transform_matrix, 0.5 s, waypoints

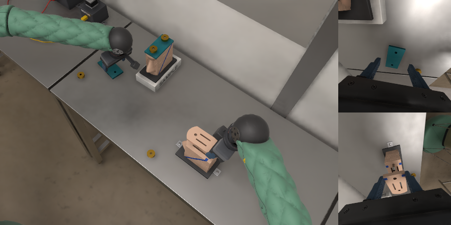R 703 -219 1032, 0 31 -95, -100 -1 0, 55. L 780 316 933, 6 37 -93, -99 16 0, 75. Camera 331 -326 1879, 38 30 -87, 64 -77 2
right matrix: 0.010 -1.000 0.000 0.703 -0.950 -0.010 0.314 -0.219 -0.314 -0.003 -0.950 1.032; gripper: 0.055
left matrix: -0.145 -0.988 0.058 0.780 -0.916 0.156 0.369 0.316 -0.373 0.001 -0.928 0.933; gripper: 0.075

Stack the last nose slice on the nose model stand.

right matrix: -0.003 -1.000 0.000 0.703 -0.948 0.003 0.319 -0.219 -0.319 0.001 -0.948 1.010; gripper: 0.045
left matrix: -0.142 -0.988 0.058 0.780 -0.921 0.153 0.359 0.316 -0.364 -0.002 -0.931 0.933
